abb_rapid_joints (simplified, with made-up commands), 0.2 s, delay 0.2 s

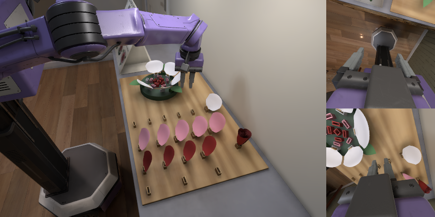R joints 110 21 48 61 -29 -84 -17, 641 -198 122, 1 4 -100, 92 -38 0, 21. L joints 160 40 58 139 -16 -84 99, 270 107 257, 0 0 -100, 0 -100 0, 94. Torso joints 761. Base. Camera 387 -716 557, 21 68 -71, 95 -30 -1
T_ROB_R: MoveAbsJ [110.4,21.3,48.3,60.5,-29.1,-83.8,-17.3], v10, fine, tool0;
T_ROB_R: g_MoveTo 21.4;
T_ROB_L: MoveAbsJ [160.0,40.3,57.9,139.3,-16.1,-84.2,99.0], v10, fine, tool0;
T_ROB_L: g_MoveTo 94.0;
Set_torso [760.8];
Set_base [0.0,0.0,0.0];

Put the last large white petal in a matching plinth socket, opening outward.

T_ROB_R: MoveAbsJ [107.6,18.0,42.1,50.5,-24.5,-81.3,12.0], v200, fine, tool0;
T_ROB_L: MoveAbsJ [160.0,40.3,57.9,139.3,-16.0,-84.2,99.0], v10, fine, tool0;
